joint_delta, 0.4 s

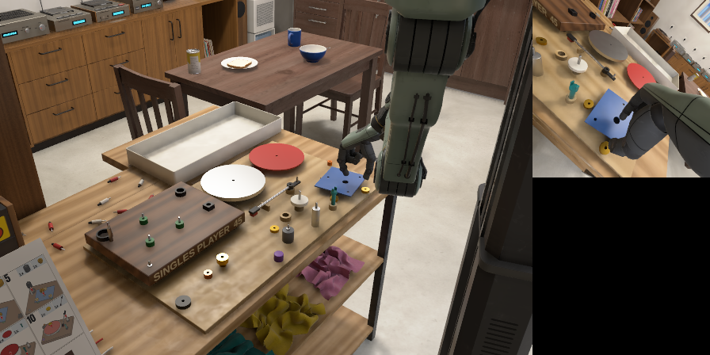R joints 84 23 78 30 -91 -70, 239 -532 75, -9 2 -100, 98 -19 -9, 28, tips 19 24 149, 19 89 150, 8 53 90, -13 49 80. Torso joints 734. Base. Camera 56 831 869, 28 -81 -52, -94 -33 0

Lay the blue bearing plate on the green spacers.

R500499471500526485499t500501500i500500500m500500500r500500500 B500500500
